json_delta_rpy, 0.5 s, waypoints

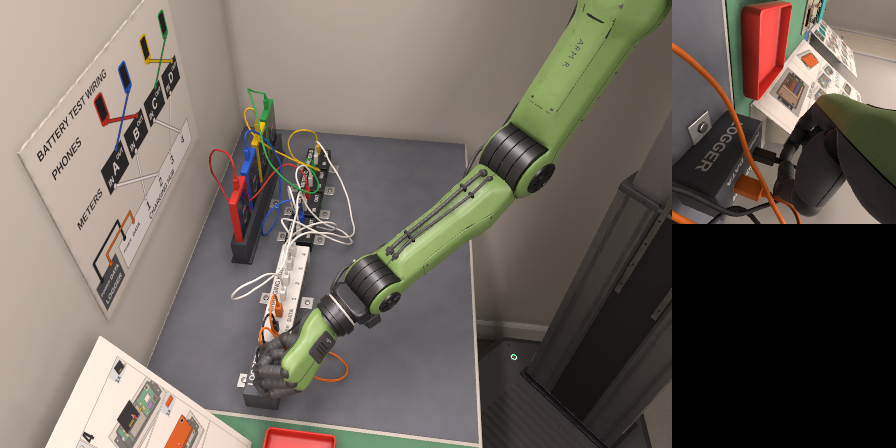R 662 -241 78, 67 -61 -42, 67 74 -1, 0, tips 16 38 106, 19 51 108, 7 45 64, -10 42 57. Base. Camera 807 157 824, -41 -55 -73, -80 60 0

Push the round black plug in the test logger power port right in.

{"arm": {"position": {"x": -3.6, "y": 1.1, "z": -6.2}, "rotation": {"roll": 0.1, "pitch": 0.4, "yaw": 0.0}, "thumb": {"thumb_x": 2.9, "thumb_y": 11.0, "thumb_z": -6.0}, "index": {"index_x": 1.8, "index_y": -9.9, "index_z": -7.0}, "middle": {"middle_x": 0.0, "middle_y": -0.2, "middle_z": -0.9}, "ring": {"ring_x": 0.0, "ring_y": 1.7, "ring_z": -1.6}}}
